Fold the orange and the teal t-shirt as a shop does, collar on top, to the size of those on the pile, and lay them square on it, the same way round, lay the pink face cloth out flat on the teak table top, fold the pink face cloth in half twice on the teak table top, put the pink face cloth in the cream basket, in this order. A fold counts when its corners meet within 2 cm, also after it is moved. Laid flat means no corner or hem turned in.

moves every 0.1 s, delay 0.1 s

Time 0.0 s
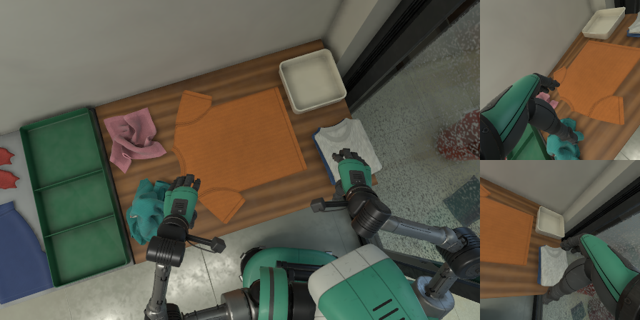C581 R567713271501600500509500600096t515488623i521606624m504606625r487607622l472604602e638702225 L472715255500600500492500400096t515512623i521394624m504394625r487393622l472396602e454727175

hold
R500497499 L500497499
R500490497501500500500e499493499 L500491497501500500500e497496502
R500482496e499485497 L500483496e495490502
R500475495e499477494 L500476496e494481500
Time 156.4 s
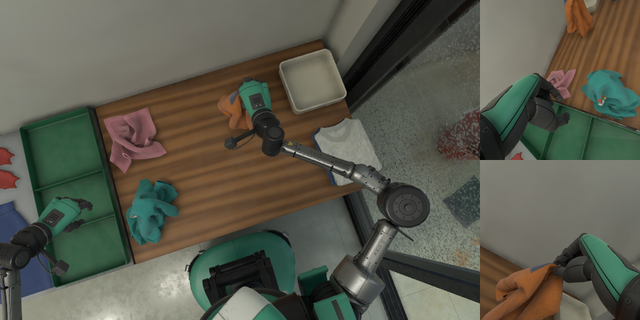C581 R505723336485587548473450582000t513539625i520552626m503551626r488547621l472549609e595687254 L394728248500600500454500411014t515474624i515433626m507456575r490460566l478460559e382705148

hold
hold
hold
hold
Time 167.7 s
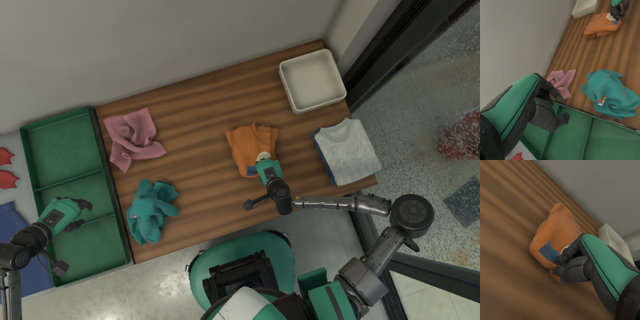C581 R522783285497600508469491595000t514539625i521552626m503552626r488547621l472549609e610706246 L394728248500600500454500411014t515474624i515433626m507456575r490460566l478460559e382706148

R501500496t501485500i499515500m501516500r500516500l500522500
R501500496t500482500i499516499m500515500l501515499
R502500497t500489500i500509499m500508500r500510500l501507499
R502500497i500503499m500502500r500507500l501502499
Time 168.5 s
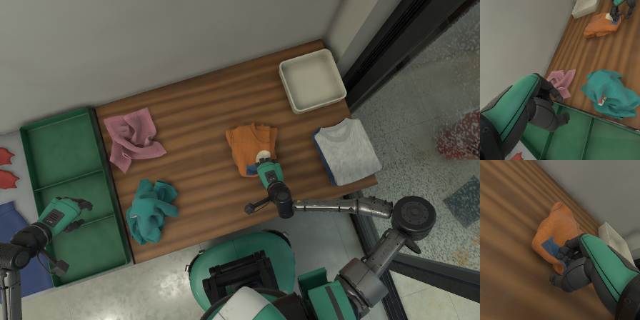C581 R523783282497600508469491595031t515524624i521570625m504569625r487570621l473572609e611706245 L394728248500600500454500411014t515474624i515433626m507456575r490460566l478460559e382706148

hold
hold
hold
hold
R500494501
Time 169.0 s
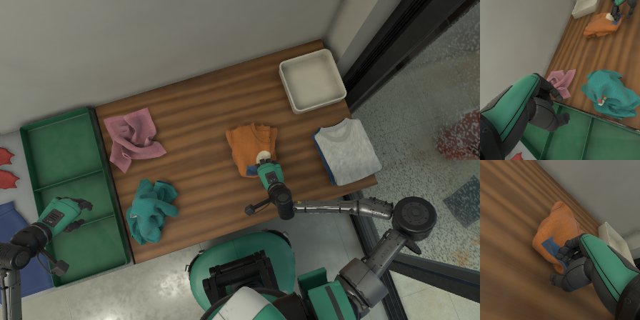C581 R523783281497600508469491595030t515525624i521569625m504569625r487570621l473572609e612707244 L394728248500600500454500411014t515474624i515433626m507456575r490460566l478460559e382706148

R500488501499500499500
R500482502498501499500
R500481503
R500482503498500500500
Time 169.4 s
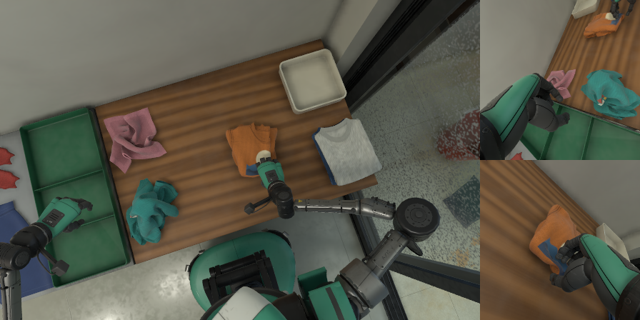C581 R523778282498600507470493595030t515525624i521569625m504569625r487570621l473572609e612705244 L394728248500600500454500411014t515474624i515433626m507456575r490460566l478460559e382706148

R501485502
R501490501
R500496500
hold
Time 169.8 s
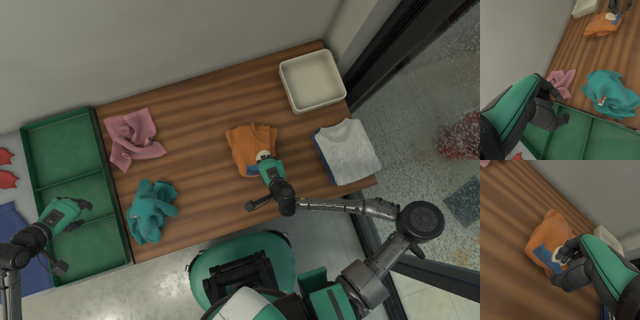C581 R523773283498600505469494595030t515525624i521569625m504569625r487570621l473572609e613704242 L394728248500600500454500411014t515474624i515433626m507456575r490460566l478460559e382706148

hold
hold
R503496501500500501500t500494500i500506500m500506500r500506500l500506500 L510501506t500505500i500495500
R506492502500500502500t500490500i500510500m500510500r500510500l500510500 L520502513t500510500i500490500
R508488503500499503500 L529504519
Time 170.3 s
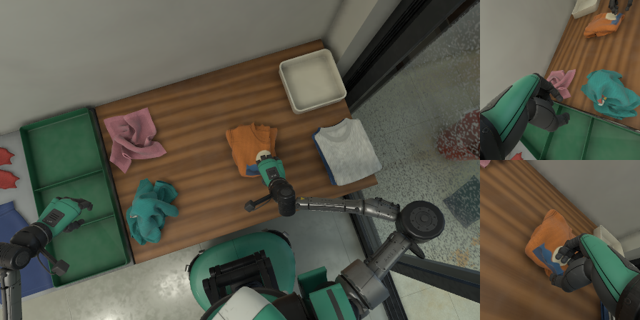C581 R523773283498600505469494595032t515524624i521570625m504570625r487571622l473573609e614704242 L395728249500600500454500411016t515475624i515432626m507456575r490460566l478460559e382706149

R509487504500499504500 L532504522
R511486504500499505500 L535505524e499502527
R512485504500499505500 L538506525
R512483504500499505500 L540507527500500500500
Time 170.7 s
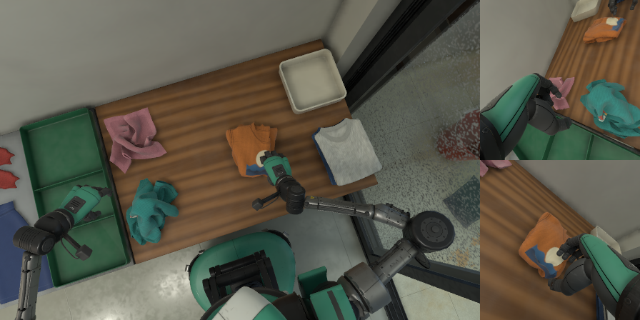C581 R526768284493600505468492595049t515515624i521579625m504579625r487580621l473582609e619704235 L408730257500600500454500411029t515483624i515423626m507456575r490460566l478460559e381707158

R513483505500499506500 L542509528
R514484506500499507500 L544511530
R515484506500499507500 L545512531
R515484506500499507500 L546514532e512504542
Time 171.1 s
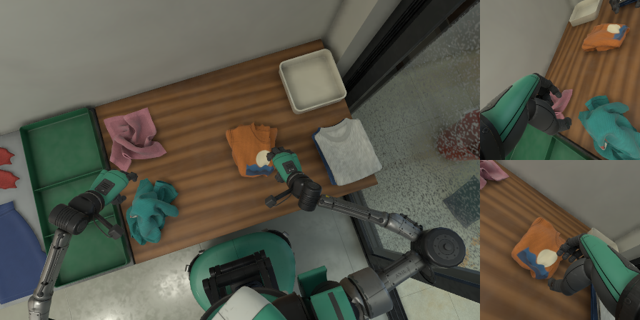C581 R531761286484599505468490594049t515515624i521579625m504579625r487580621l473582609e625707226 L424734268500600500454500411029t515484624i515423626m507456575r490460566l478460559e383709173

R516486506500499507500 L546514532e515503542
R517487507499499508500 L546516532e518504542
R517488507498499510500 L545517532e521505541
R517489508497499511500 L544518531
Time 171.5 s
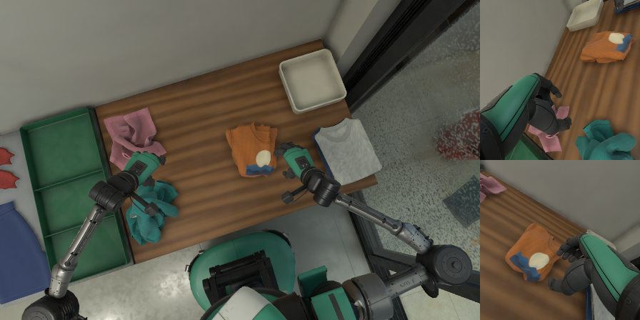C581 R537755288474597505468487594049t515515624i521579625m504579625r487580621l473582609e629710216 L443740282500600499454500411029t515484624i515423626m507456575r490460566l478460559e389711190

R517489508497499511500e504510481 L543518531
R517489508497499511500 L541520530
R517489508498499512500 L539520529
R517490509498499511500 L537519528
